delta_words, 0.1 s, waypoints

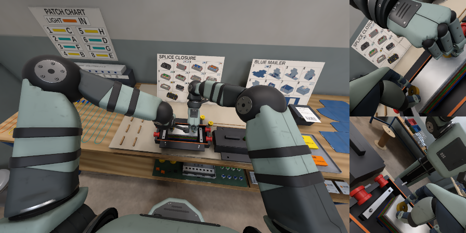R 97 487 339, 1 100 0, -11 0 -99, 10, tips 13 24 105, 13 55 105, 6 38 53, -9 36 47. L -15 487 351, 0 100 1, -11 1 -99, 11, tips 15 -22 105, 13 -53 106, 6 -38 53, -8 -36 47. Base. Head 6 49. Camera 583, 0 76 66, 100 0 0

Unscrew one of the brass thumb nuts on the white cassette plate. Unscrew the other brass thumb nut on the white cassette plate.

R up 1 near 1 tipaway 0 close 10t500502499i500498499m500500500r500500500 L up 1 near 1 tipaway 0 close 11t500498500i500502499m500500500r500500500 B500500500 E501500
